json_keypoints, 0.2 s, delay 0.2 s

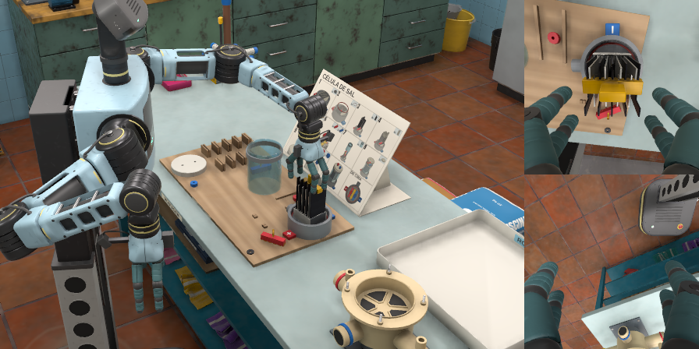R 131 -491 318, 0 0 -100, 0 100 0, 112, tips 19 -66 131, 19 66 131, -19 66 131, -19 -66 131. L 540 62 188, 0 0 -100, 53 -85 0, 86, tips 18 52 131, 19 -51 131, -19 -48 132, -19 48 131. Base. Camera 248 -1570 1248, 8 84 -53, 100 -10 0
{"right": {"points": [131.6, -490.8, 438.3, 131.4, -556.4, 318.1, 131.4, -424.7, 318.5], "thumb": [18.6, -65.9, 131.1], "index": [18.6, 65.7, 131.2], "middle": [-18.6, 65.7, 131.2], "ring": [-18.6, -65.8, 131.2]}, "left": {"points": [540.5, 61.7, 308.2, 568.5, 17.1, 188.1, 511.8, 106.9, 188.4], "thumb": [18.1, 51.8, 130.9], "index": [18.6, -50.7, 131.4], "middle": [-18.6, -47.6, 131.7], "ring": [-18.6, 47.8, 131.5]}, "base": [0.0, 0.0, 0.000]}

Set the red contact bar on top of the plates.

{"right": {"points": [131.9, -490.7, 438.3, 131.6, -556.3, 318.2, 131.6, -424.6, 318.4], "thumb": [18.6, -65.8, 131.2], "ring": [-18.6, -65.7, 131.2]}, "left": {"points": [541.0, 61.8, 315.6, 569.3, 16.6, 195.5, 512.0, 107.5, 195.8], "index": [18.6, -51.4, 131.3], "middle": [-18.6, -51.5, 131.2], "ring": [-18.6, 51.5, 131.0]}, "base": [-0.1, 0.2, 0.000]}
